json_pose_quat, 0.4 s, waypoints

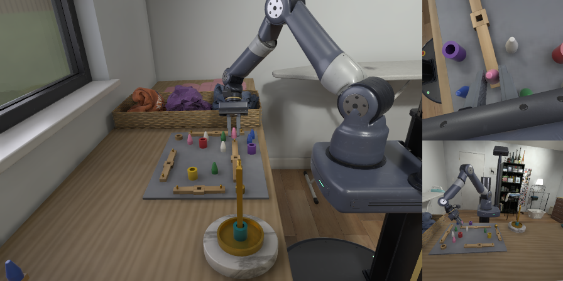R 418 -229 58, 0 57 -82, 100 0 0, 21. Camera 422 775 524, 8 -89 -44, -100 -6 -5
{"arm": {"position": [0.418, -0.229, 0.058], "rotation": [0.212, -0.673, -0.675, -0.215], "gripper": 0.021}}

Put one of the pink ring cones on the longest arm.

{"arm": {"position": [0.417, -0.233, 0.039], "rotation": [0.212, -0.674, -0.674, -0.215], "gripper": 0.010}}
